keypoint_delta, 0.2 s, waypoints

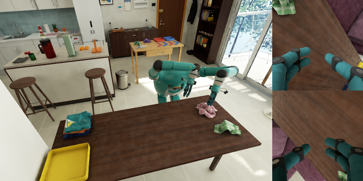R 380 718 930, -35 84 -41, 54 54 65, 29, tips 0 -23 145, 12 22 147, -12 22 147. L 531 719 814, -34 85 -40, -54 -52 -66, 28, tips 0 23 145, 12 -22 147, -12 -22 147. Base. Camera 959, -3 58 82, 100 5 0

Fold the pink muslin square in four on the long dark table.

R500500500503502503498498497t500499501i500500500m500501500 L500500500498498497503502503t500501500i500500500m500500500 B488525517
